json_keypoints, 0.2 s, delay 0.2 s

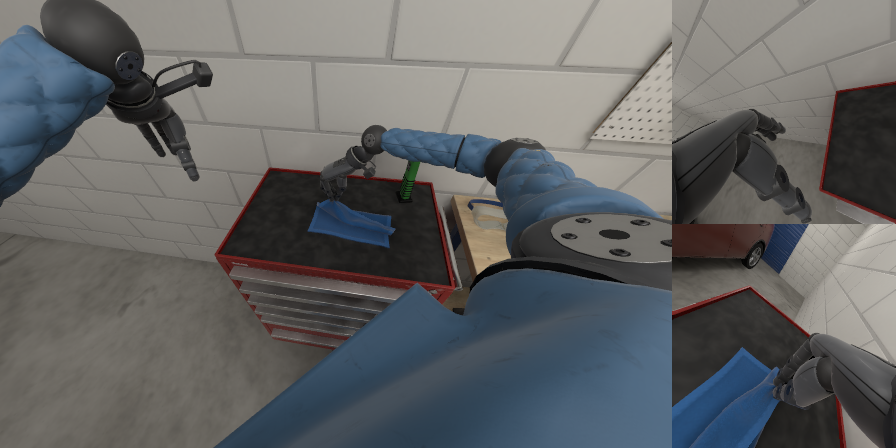R 537 -364 85, 2 2 -100, 71 70 3, 0, tips 16 36 124, 24 50 125, 6 52 126, -13 48 121. L 576 -40 318, 0 0 -100, -100 0 0, 96, tips 17 13 122, 29 -106 123, 6 -107 125, -18 -107 121. Camera 89 -49 558, 54 -40 -74, -59 -81 0
{"right": {"points": [535.5, -366.6, 205.2, 530.3, -371.4, 85.0, 544.5, -357.3, 85.5], "thumb": [15.9, 36.2, 124.4], "index": [23.7, 49.6, 124.7], "middle": [5.6, 51.9, 125.6], "ring": [-12.6, 47.6, 121.0]}, "left": {"points": [576.0, -39.8, 437.9, 517.8, -39.6, 318.0, 633.8, -39.5, 317.8], "thumb": [16.9, 12.6, 122.0], "index": [29.1, -106.0, 123.5], "middle": [5.6, -106.9, 124.6], "ring": [-18.0, -107.0, 121.0]}}

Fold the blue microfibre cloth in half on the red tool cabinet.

{"right": {"points": [523.1, -328.0, 170.8, 518.0, -332.7, 50.5, 532.2, -318.6, 51.0], "thumb": [18.2, 56.2, 117.5], "index": [22.8, 40.3, 121.4], "middle": [5.6, 44.8, 122.3], "ring": [-12.1, 47.2, 121.3]}, "left": {"points": [575.9, -39.4, 437.8, 517.9, -39.4, 317.9, 633.9, -39.2, 317.8]}}
